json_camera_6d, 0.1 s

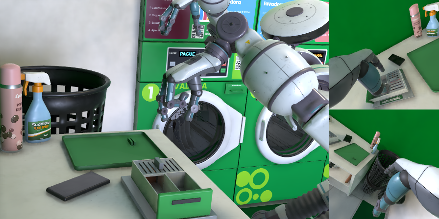R 67 -303 1794, -7 96 29, -92 5 -40, 119, tips 21 -14 152, 30 130 154, 6 130 155. L 32 12 1190, -14 96 25, 87 0 49, 30, tips 21 -23 153, 22 -93 155, 9 -54 93. Camera 550, 7 -96 -28
{"right": {"position": [0.067, -0.303, 1.794], "rotation": [0.396, 0.288, -0.872, -0.916, 0.055, -0.398], "gripper": 0.119, "thumb": [0.021, -0.014, 0.152], "index": [0.030, 0.130, 0.154], "middle": [0.006, 0.130, 0.155]}, "left": {"position": [0.032, 0.012, 1.190], "rotation": [-0.469, -0.288, 0.835, 0.872, 0.002, 0.490], "gripper": 0.030, "thumb": [0.021, -0.023, 0.153], "index": [0.022, -0.093, 0.155], "middle": [0.009, -0.054, 0.093]}}

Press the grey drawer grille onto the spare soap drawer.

{"right": {"position": [0.067, -0.303, 1.795], "rotation": [0.396, 0.288, -0.872, -0.916, 0.054, -0.398], "gripper": 0.119, "thumb": [0.021, -0.014, 0.152], "index": [0.030, 0.130, 0.154], "middle": [0.006, 0.130, 0.155]}, "left": {"position": [0.043, 0.006, 1.195], "rotation": [-0.469, -0.287, 0.835, 0.872, -0.004, 0.489], "gripper": 0.031, "thumb": [0.021, -0.022, 0.153], "index": [0.022, -0.092, 0.155], "middle": [0.008, -0.054, 0.092]}}
